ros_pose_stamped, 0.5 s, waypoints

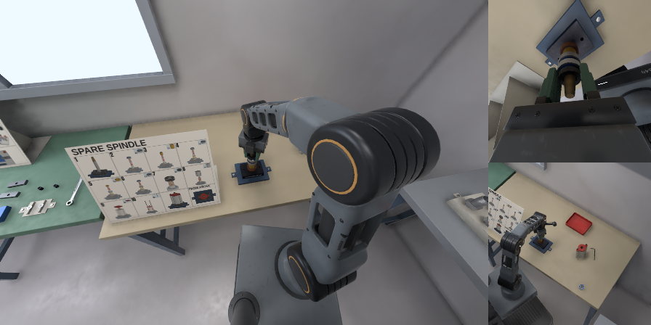R 415 175 135, 0 -1 -100, -26 -97 0, 34. Base. Head 5 54. Camera 13 173 633, 58 5 -81, 9 -100 0
pose: {position: {x: 0.4155, y: 0.1751, z: 0.1350}, orientation: {x: 0.992, y: -0.129, z: 0.001, w: 0.003}}
gripper: {position: 0.0339}
base: {forward: 0.0000, left: 0.0000, turn_left: 0.000}
head: {pan: 0.090, tilt: 0.946}

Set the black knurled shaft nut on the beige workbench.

pose: {position: {x: 0.4153, y: 0.1765, z: 0.1358}, orientation: {x: 0.983, y: -0.184, z: 0.001, w: 0.003}}
gripper: {position: 0.0489}
